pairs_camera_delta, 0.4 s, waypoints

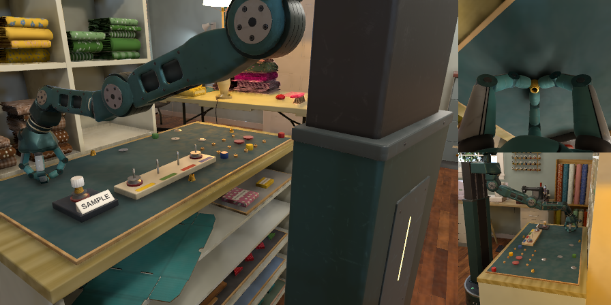R -520 79 902, 1 95 32, 99 3 -10, 15, tips 0 -16 137, 14 8 138, -14 8 137. Base. Camera 1145, -1 -95 -32

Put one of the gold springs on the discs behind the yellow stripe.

position x=+0 y=+2 z=+1 rotation rx=-0.1 ry=+0.1 rz=-0.2 grip=-15 thumb thumb_x=+0 thumb_y=+11 thumb_z=-9 index index_x=-16 index_y=-9 index_z=-14 middle middle_x=+15 middle_y=-9 middle_z=-13
